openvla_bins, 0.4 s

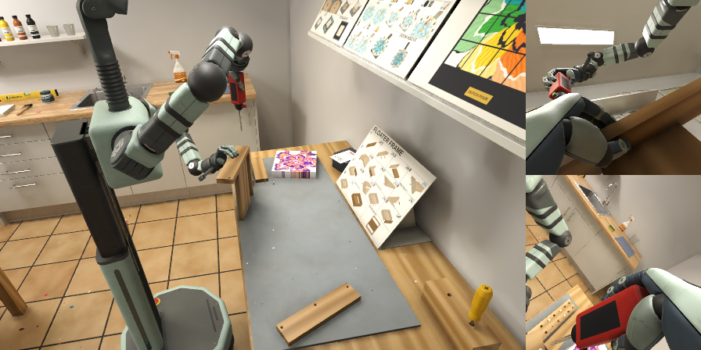R -105 -307 1159, 0 79 62, -29 -59 75, 26, tips -16 17 97, 20 50 103, 5 62 105, -12 62 102. L -113 -57 1220, 72 33 -61, 6 85 53, 12, tips 10 -27 104, 14 -51 105, 2 -52 105, -11 -51 102. Base. Camera 816, -7 -85 -53

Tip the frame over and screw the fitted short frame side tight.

123 145 80 129 131 132 36 128 128 128 128 128 128 128 128 128 128 128 128 128 128 128 128 128 128 0 128 128 128 128 128 128 128 128 128 128 128 128 128 128 128
